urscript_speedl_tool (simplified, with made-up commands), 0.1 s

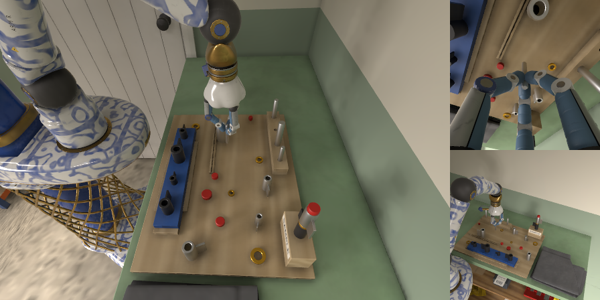R -12 402 418, 1 100 1, 100 -1 -4, 3, tips 0 -9 146, 7 4 147, -10 5 146. Base. Camera 1402, -3 76 65, 100 4 0

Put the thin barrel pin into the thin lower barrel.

speedl(in_tool([-0.134, -0.202, -0.003, 0.00, 0.00, 0.00]), a=5)
rq_move(249)
set_thumb([0.000, 0.000, 0.000])
set_index([0.000, 0.000, 0.000])
set_middle([0.000, 0.000, 0.000])
set_base([0.000, 0.000, 0.00])
